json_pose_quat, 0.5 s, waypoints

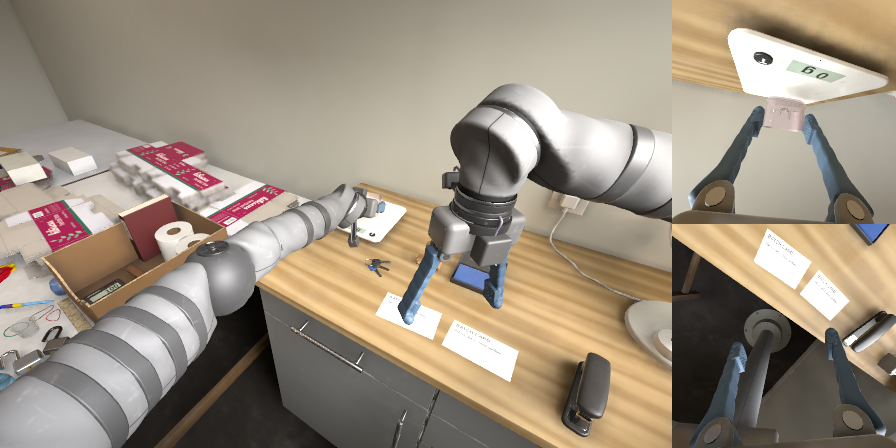R 425 -136 1091, 0 0 -100, 28 -96 0, 124. L 898 -26 972, 84 -26 -47, 30 95 0, 61. Camera 108 7 1445, 82 7 -57, 8 -100 0
{"right": {"position": [0.425, -0.136, 1.091], "rotation": [0.001, 0.990, 0.141, 0.001], "gripper": 0.124}, "left": {"position": [0.898, -0.026, 0.972], "rotation": [0.507, 0.130, 0.848, -0.076], "gripper": 0.061}}

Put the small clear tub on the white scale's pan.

{"left": {"position": [0.904, -0.026, 0.952], "rotation": [0.507, 0.127, 0.849, -0.075], "gripper": 0.090}}
